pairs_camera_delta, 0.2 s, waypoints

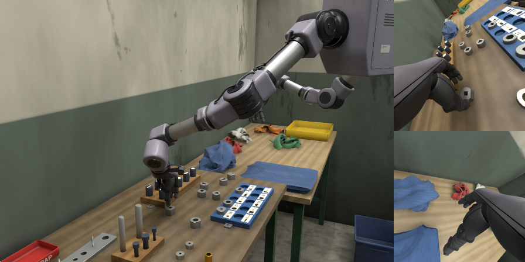R 322 -59 1825, 8 99 14, -37 -10 92, 96, tips 15 -12 123, 26 105 124, 5 106 125, -16 106 122, -40 102 103. L -92 240 1217, 1 97 24, -20 23 -95, 50, tips 15 -14 124, 23 -79 125, 5 -79 125, -11 -40 66, -27 -38 59. Base. Camera 585, 0 -97 -24

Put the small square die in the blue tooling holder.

R: position x=+0 y=+0 z=+0 | L: position x=-3 y=+6 z=+1 rotation rx=-0.1 ry=-0.7 rz=+0.0 grip=+1 thumb thumb_x=+0 thumb_y=+0 thumb_z=+0 index index_x=+0 index_y=+0 index_z=+0 middle middle_x=+0 middle_y=-1 middle_z=+0 ring ring_x=+0 ring_y=+0 ring_z=+0 little little_x=+0 little_y=+0 little_z=-1 | base forward=+0 left=+0 turn_left=+0.0
